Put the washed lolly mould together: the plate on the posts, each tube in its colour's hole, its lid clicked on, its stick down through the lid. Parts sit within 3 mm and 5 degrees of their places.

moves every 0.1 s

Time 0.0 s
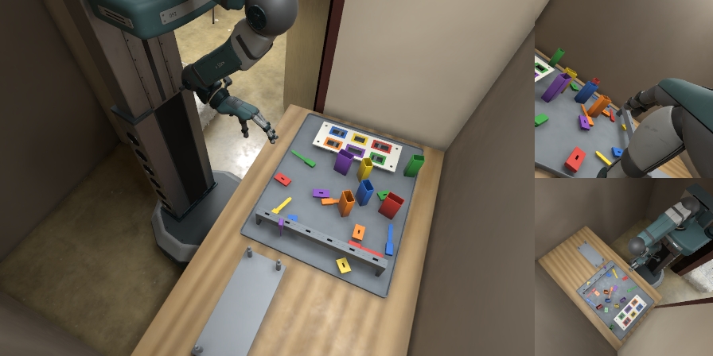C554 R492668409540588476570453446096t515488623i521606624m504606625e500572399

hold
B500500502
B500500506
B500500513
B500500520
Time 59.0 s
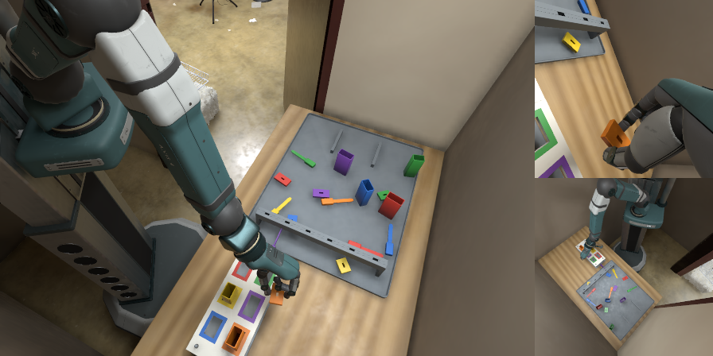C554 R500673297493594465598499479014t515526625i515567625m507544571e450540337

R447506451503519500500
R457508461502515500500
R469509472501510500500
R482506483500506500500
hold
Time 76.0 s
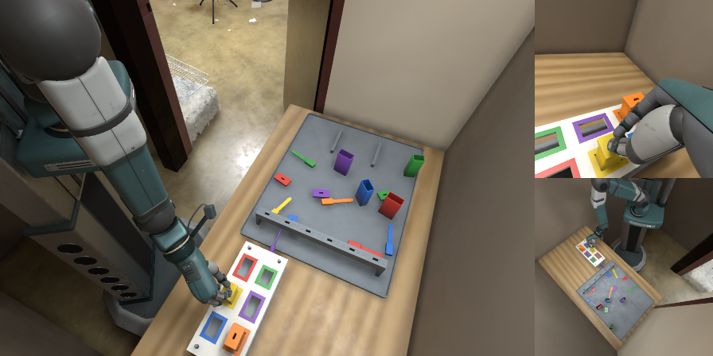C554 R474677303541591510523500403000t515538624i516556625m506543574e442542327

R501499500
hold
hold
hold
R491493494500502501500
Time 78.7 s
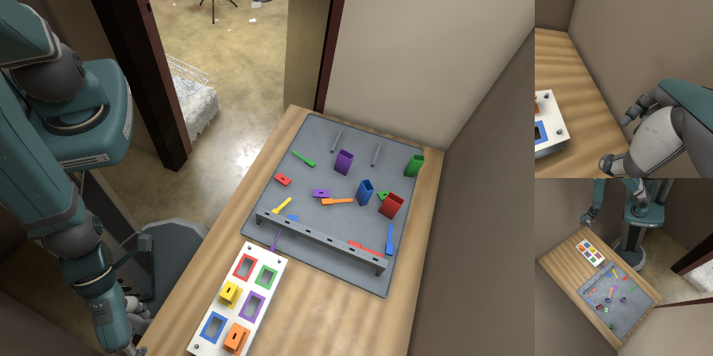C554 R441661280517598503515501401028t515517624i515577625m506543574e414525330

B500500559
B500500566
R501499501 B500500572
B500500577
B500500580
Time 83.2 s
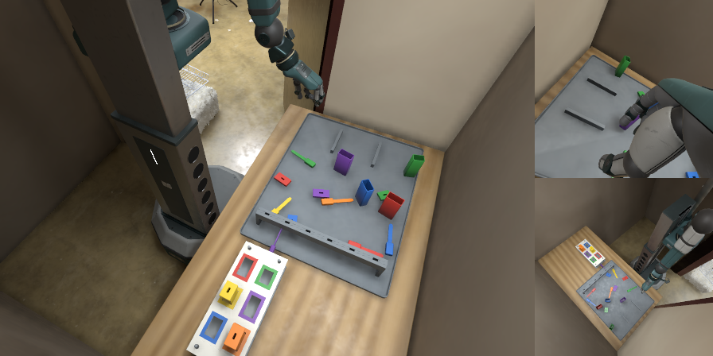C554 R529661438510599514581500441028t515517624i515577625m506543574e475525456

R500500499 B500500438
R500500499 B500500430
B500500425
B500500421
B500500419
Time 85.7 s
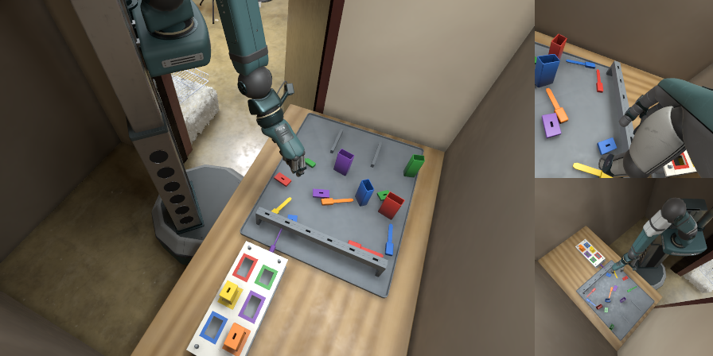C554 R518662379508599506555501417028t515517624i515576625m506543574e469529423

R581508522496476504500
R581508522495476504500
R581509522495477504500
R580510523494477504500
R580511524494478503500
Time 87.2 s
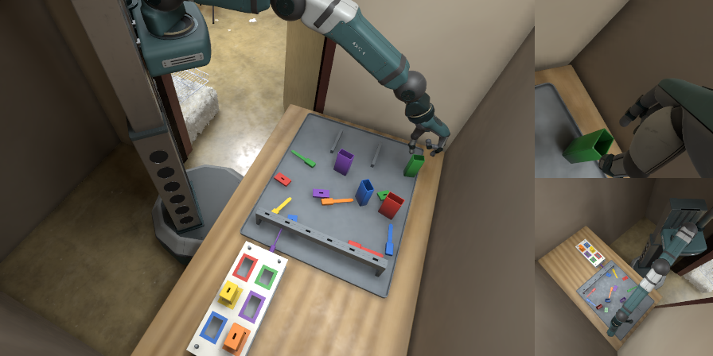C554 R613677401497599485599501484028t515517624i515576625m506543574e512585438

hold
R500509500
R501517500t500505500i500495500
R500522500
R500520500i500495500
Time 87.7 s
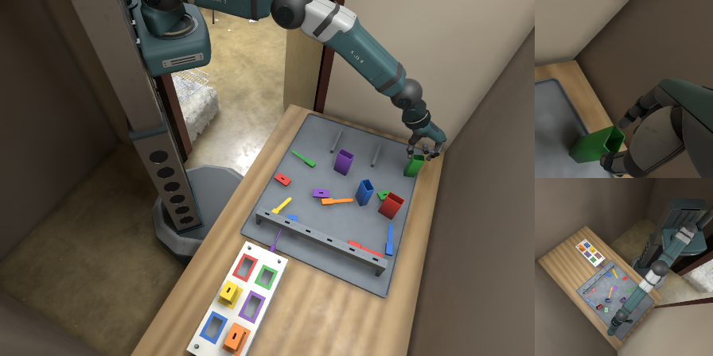C554 R613684401497599485599501484022t515521624i515572625m506543574e512590438

R499513501t500504500i500495500
Ri500495500
R500500500t500504500i500495500
Rt500501500i500498500
R500500500501501499500t500502499i500498499m500500498
R500500499505507499500m500500497
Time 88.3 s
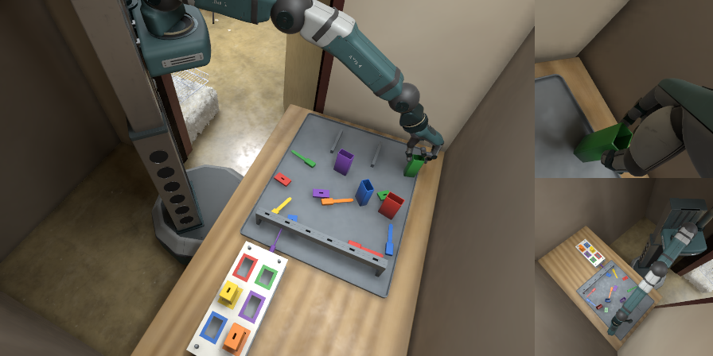C554 R613686402498599485599500484019t515522624i515569626m506543574e512593438

R500500498510514498500t500504499i500496499
R499500496516524494500t500504500m500500498
R498500495522532490500
R496501495525537486500
R495502497525538481500
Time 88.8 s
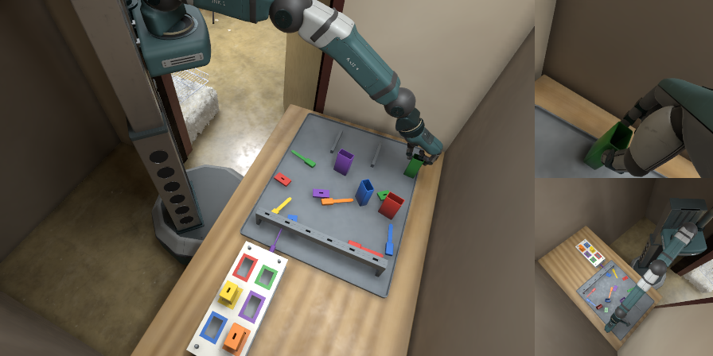C554 R613686401512598515581499441018t515523624i515568625m507544571e512590436

R494503498525536475500
R493504498524533471500
R493505498521528467500
R493506499518522465500
R495506500513514470500
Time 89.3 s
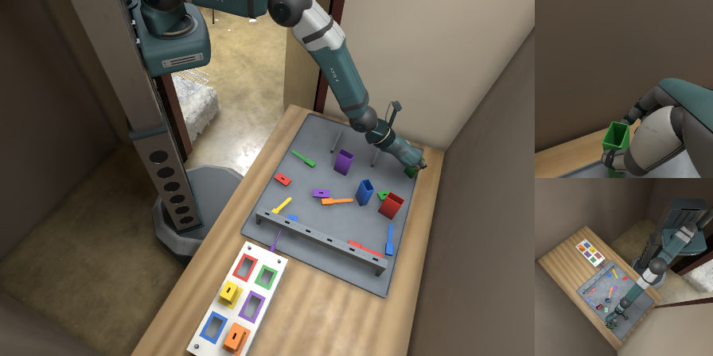C554 R612687401571565528537500407018t515523624i515568625m507544571e511588434

R496502500509508478500
R496489498504504488500
R492475495501502496500
R480462485500503501500
R466457475500505502500
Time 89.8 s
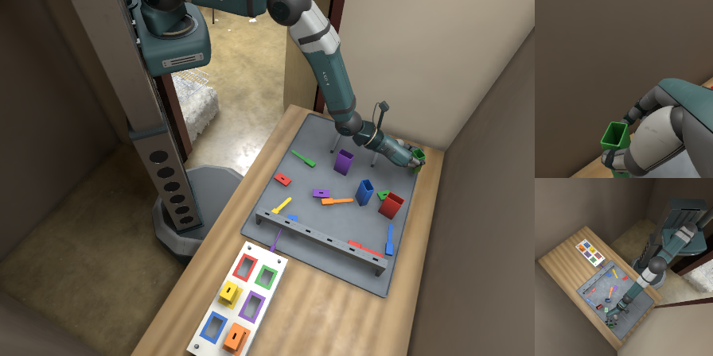C554 R608678398584548524528500404018t515523624i515568625m507544571e510582432

R454461465499507503500
R447469460499509503500
R443478457499510504500
R441483456499510504500
R440488455499511504500
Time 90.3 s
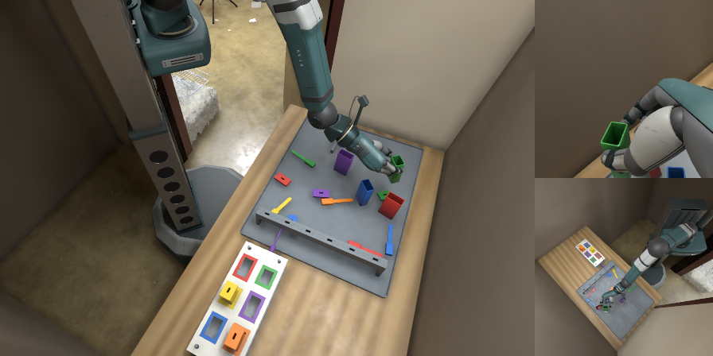C554 R580663377585552510512500401018t515523624i515568625m507544571e498560423

R439492454500511504500
R438495453500512505500
R438497453500512505500
R438499453500512504500
R438501452500512504500
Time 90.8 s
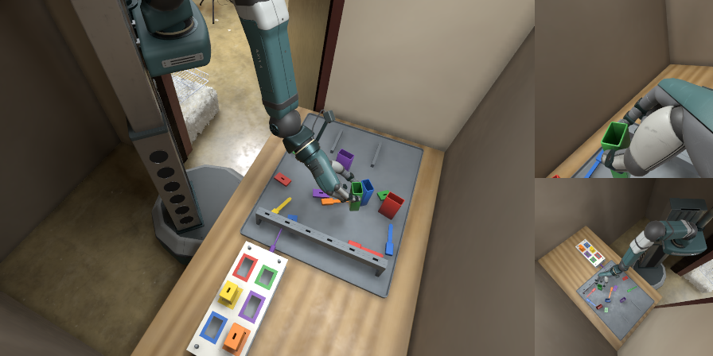C554 R548660354581558493491500400018t515523624i515568625m507544571e483551412

R437503452500513504500
R437505453501513504500
R437507453501513504500
R438509453501512504500
R439512454501512504500
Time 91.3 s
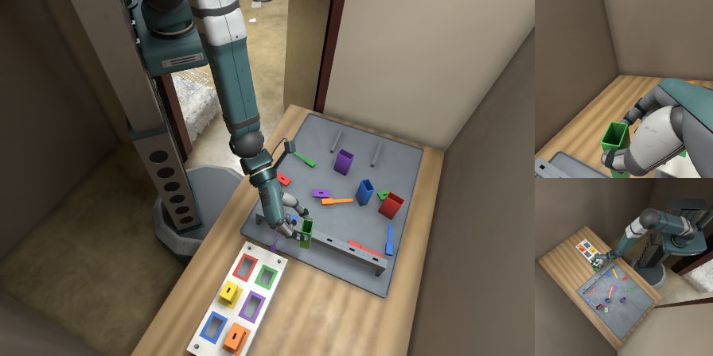C554 R516663330574563476469500405018t515523624i515568625m507544571e468552401

R443514458500511503500
R455516467500509502500
R469516478500506501500
R483510489
hold
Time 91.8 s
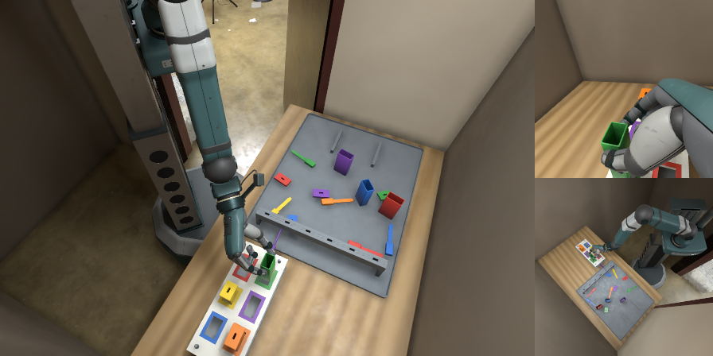C554 R496670315568565467457500410018t515523624i515568625m507544571e459558394

R497500499
hold
R499500499500500500500
R500500500
R500503500
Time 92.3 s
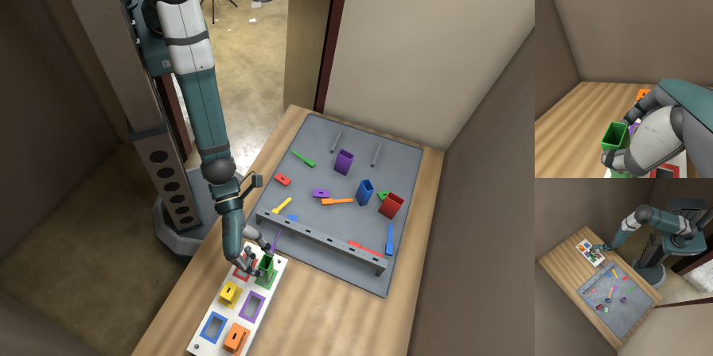C554 R495670315568566467456500410018t515523624i515568625m507543571e458558393

R499509499500501499500
R498513499500502498500
R499513499
R499509500
hold
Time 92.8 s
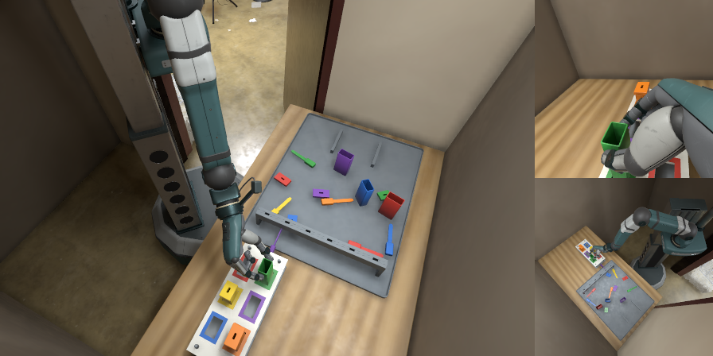C554 R495676314569564466455501411018t515523624i515568625m507544571e459563392

hold
hold
R501506501499500499500
R502513501498501498500
R501519501
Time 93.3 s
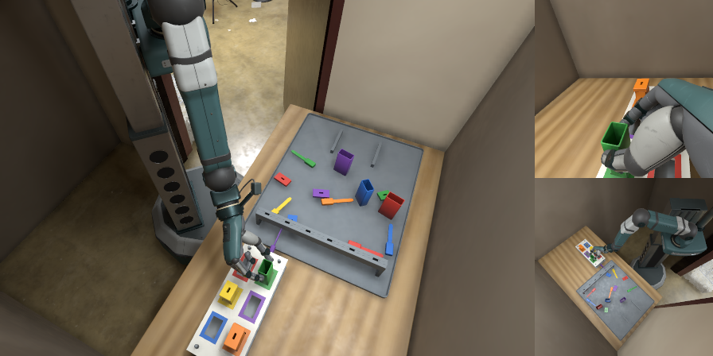C554 R495678314569563465455500411018t515523624i515568625m507544571e459566391

R500520501499500499500
R500516500
R500511500t500503500i500497500
R500505500t500501500i500499500
Rt500499500i500501500
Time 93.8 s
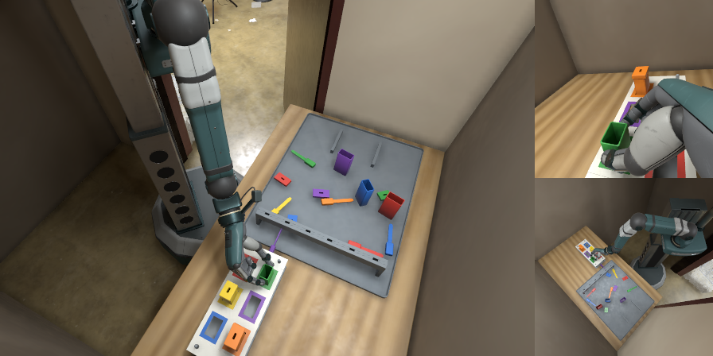C554 R495685314570562464455500411019t515522625i515568626m507543571e460573389

Rt500497500i500503500
Rt500495500i500505500
Ri500506500m500500502
Rt500498500
Ri500502500m500500503
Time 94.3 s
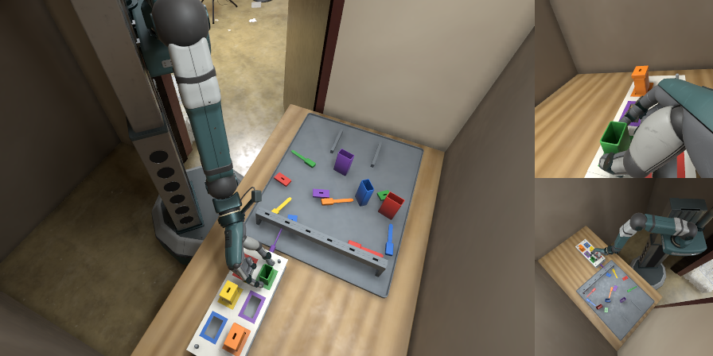C554 R495685315570562464455500411026t515518625i515575626m507543572e460573389

R500500500
hold
hold
R501485501501499501500t500495500i500505500
R503468504502498503500t500494500i500507500
R511451514503495506500t500494500
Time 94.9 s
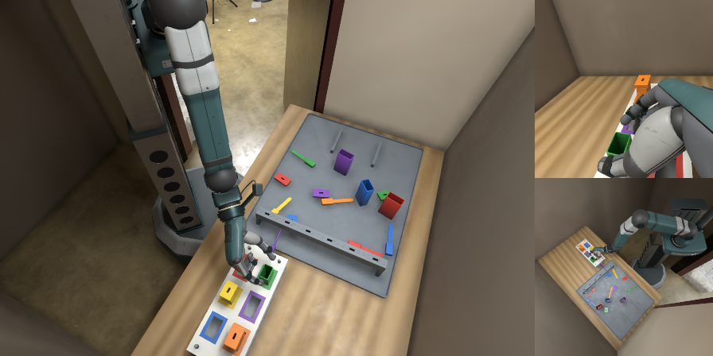C554 R496677316569565467456500410034t515513625i515581626m507543574e460567391

R520444527504491509500
R532450542504486511500
R540463555504482513500
R546479562504478515500
R549490565503475517500
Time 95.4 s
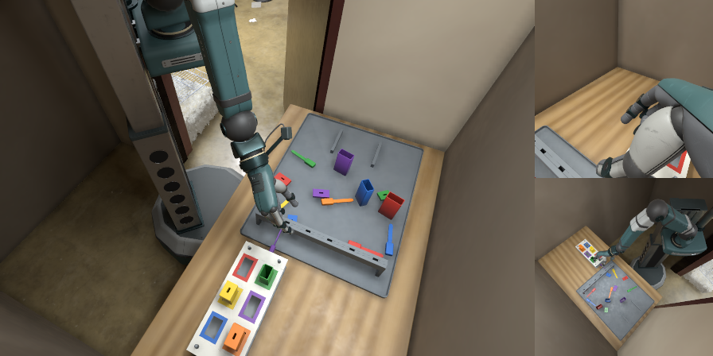C554 R513658341558581491485499401037t515511625i515582626m507543574e464540407

R550500566501472517500
R550506566500471517500
R550512566498470517500
R549514565497469516500
R548518565495468514500
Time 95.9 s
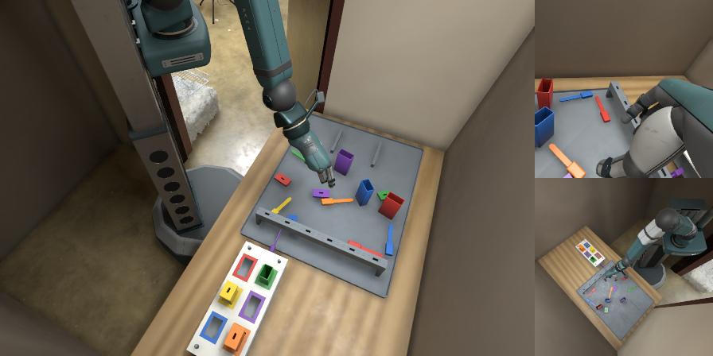C554 R537663374530595512537499407037t515511625i515582626m507543574e477536421

R547521565494468513500
R546524565494469511500
R544525562494472508500
R534524551495478505500
R524520537496485503500
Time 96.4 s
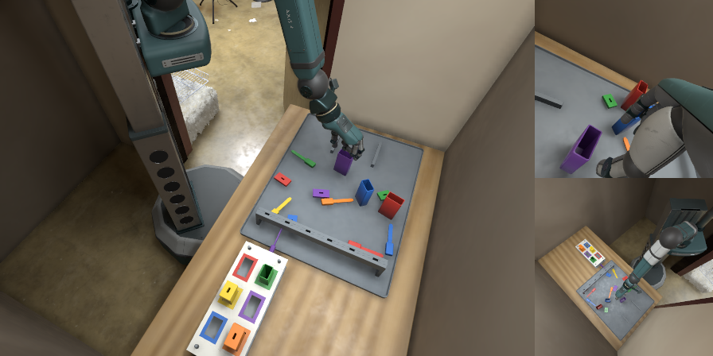C554 R556675402509599510576500434037t515511625i515582626m507543574e493544431

R514512521498492501500
hold
hold
hold
hold
hold
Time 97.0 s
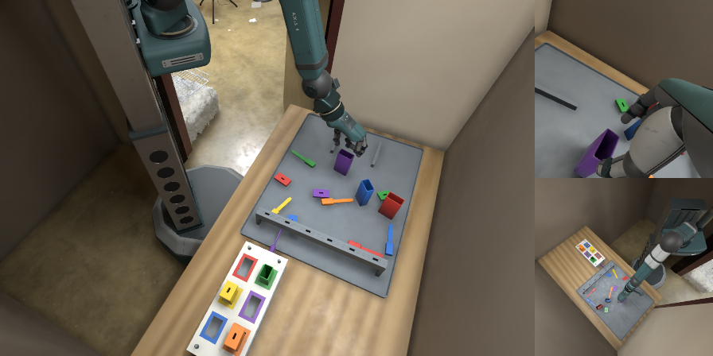C554 R558677405508599510578500438037t515511625i515582626m507543574e496546433

R501509501500499501500
R501518501t500506500i500496500
R501522500
R501520500t500506500i500495500
R500513500t500504500i500495500
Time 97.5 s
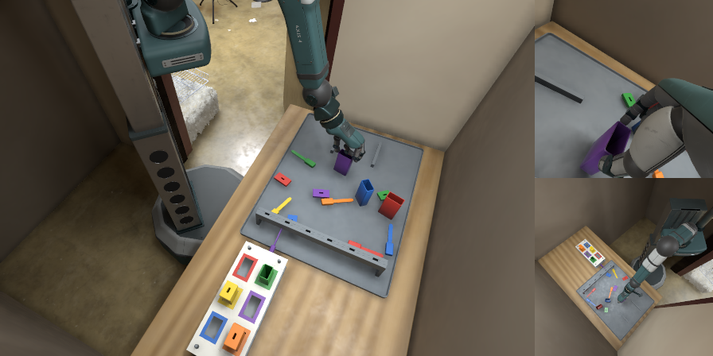C554 R559685405507599510579501439029t515516625i515578626m507543574e499553432

Rt500504500i500494500
Rt500499500i500494500
Rt500502499i500497499m500500499
Rt500503499m500500498
R499500499502505497500m500500497
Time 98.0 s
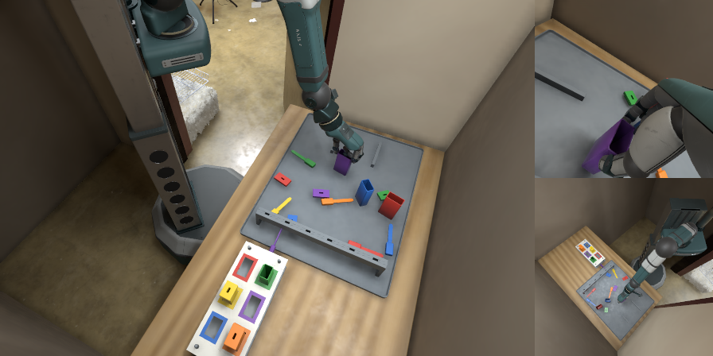C554 R559686405507599510579500439027t515517624i515575625m507543573e500554431

R498500499506511494500
R497501499511519489500
R496501499514525485500
R495502499516528479500
R494504499516528474500
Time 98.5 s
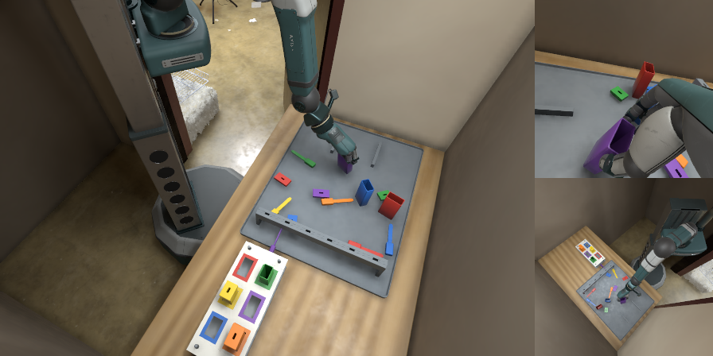C554 R558686405535591522552500415027t515517624i515575625m507543571e500556429

R494505499514525471500
R494504500511520471500
R495504501508513476500
R495502499505509483500
R492495490502506491500
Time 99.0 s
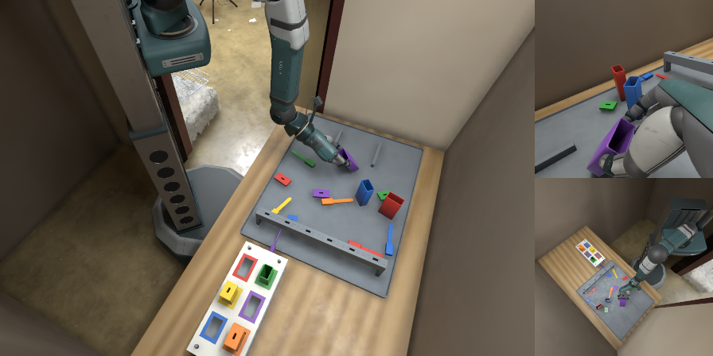C554 R557687405576562518523500403027t515517624i515575625m507543571e504569426

R486486479500506497500
R477478464500509500500
R469473452500511502500
R464471445500512503500
R462472441499513504500
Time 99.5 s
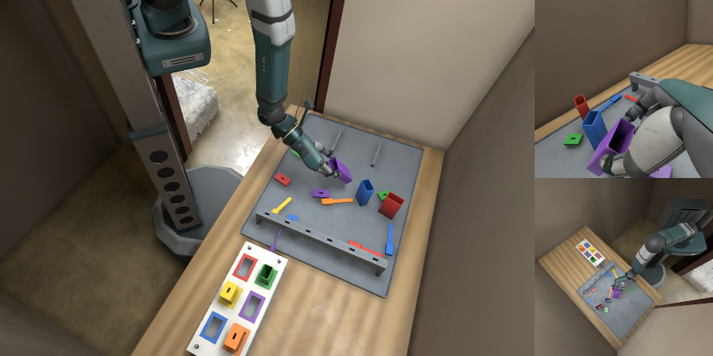C554 R544676385579561505506500400027t515517624i515575625m507543571e493559417

R461473439500513504500
R460474437500513504500
R460476437500513505500
R459477436500512505500
R458479436500512505500
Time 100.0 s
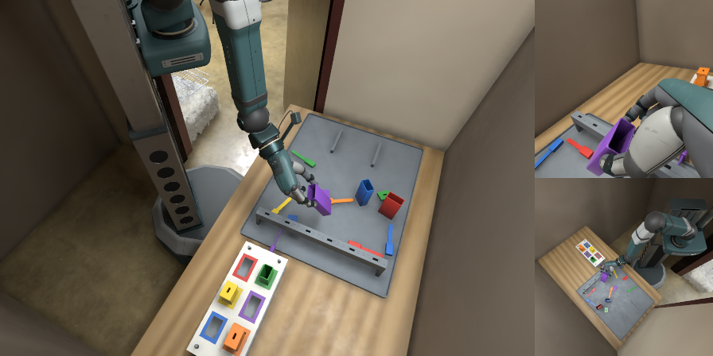C554 R524663353573567488483500401027t515517624i515575625m507543571e474546409

R458481436501511505500
R458484435501511505500
R457488434501510504500
R456493434501510504500
R457500435501509504500
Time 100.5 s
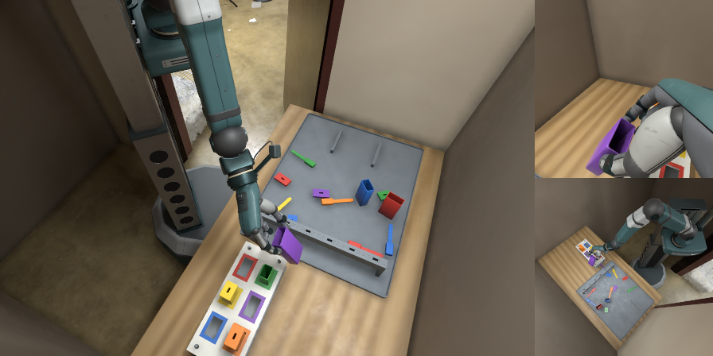C554 R502656320565573477465501406027t515517624i515575625m507543571e459544402

R460514440500508503500
R465527448500507503500
R475534466
R486532483500502502500
R494520495
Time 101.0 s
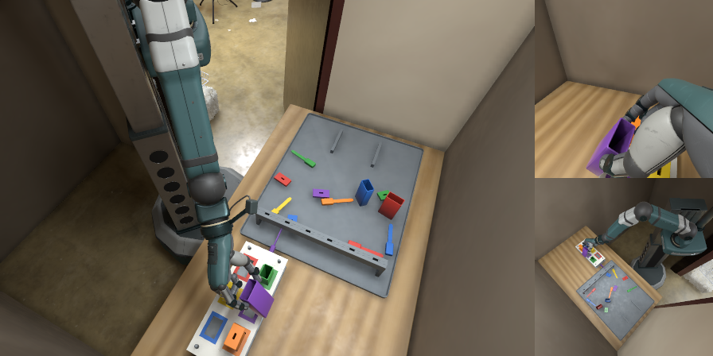C554 R488668298559576472457500410027t515517624i515575625m507543571e453560391

hold
hold
R499500500
R499501500
R495503500503500502500
